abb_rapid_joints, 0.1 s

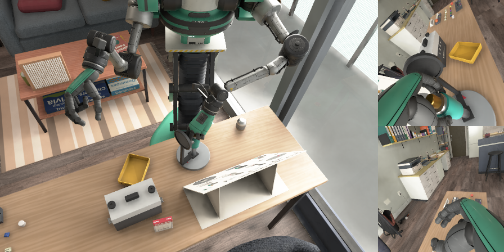R joints 47 13 6 102 -4 -90 70, 623 -347 495, 69 30 -66, 41 -91 1, 27, tips 15 26 125, 24 67 126, 7 68 126, -10 40 66, -21 39 59. L joints 75 32 -99 100 50 -44 39, 461 -22 162, 0 0 -100, -72 70 1, 39, tips 15 -20 124, 24 -74 125, 6 -74 126, -10 -41 57, -22 -41 52. Torso joints 364. Base. Camera 1107 -125 1109, -59 7 -80, 5 100 4
T_ROB_R: MoveAbsJ [46.5,13.2,6.1,102.0,-3.8,-90.2,70.1], vmax, fine, tool0;
T_ROB_R: g_MoveTo 27.2;
T_ROB_R: Set_thumb [14.7,25.6,124.5];
T_ROB_R: Set_index [23.5,67.4,125.7];
T_ROB_R: Set_middle [6.7,68.0,125.7];
T_ROB_R: Set_ring [-9.7,40.1,65.8];
T_ROB_R: Set_little [-21.4,39.3,59.4];
T_ROB_L: MoveAbsJ [74.7,31.8,-98.6,99.8,49.7,-44.4,38.9], vmax, fine, tool0;
T_ROB_L: g_MoveTo 39.3;
T_ROB_L: Set_thumb [14.6,-19.6,124.2];
T_ROB_L: Set_index [23.6,-73.9,125.4];
T_ROB_L: Set_middle [5.9,-73.9,125.6];
T_ROB_L: Set_ring [-9.9,-41.5,57.0];
T_ROB_L: Set_little [-21.7,-41.1,51.9];
Set_torso [364.5];
Set_base [0.0,0.0,0.0];

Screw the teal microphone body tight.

T_ROB_R: MoveAbsJ [46.7,13.2,6.1,102.1,-3.8,-90.4,70.1], vmax, fine, tool0;
T_ROB_R: g_MoveTo 27.6;
T_ROB_R: Set_thumb [14.6,25.7,124.5];
T_ROB_R: Set_middle [6.7,68.7,125.5];
T_ROB_R: Set_ring [-9.8,40.0,65.6];
T_ROB_R: Set_little [-21.2,39.2,59.2];
T_ROB_L: MoveAbsJ [79.5,31.4,-103.0,94.0,75.8,-34.9,3.9], vmax, fine, tool0;
T_ROB_L: g_MoveTo 24.4;
T_ROB_L: Set_thumb [15.5,-31.4,122.2];
T_ROB_L: Set_index [22.8,-66.7,124.6];
T_ROB_L: Set_middle [6.0,-67.6,123.6];
T_ROB_L: Set_ring [-9.9,-42.1,55.6];
T_ROB_L: Set_little [-21.3,-40.8,52.2];
Set_base [0.0,0.1,0.0];
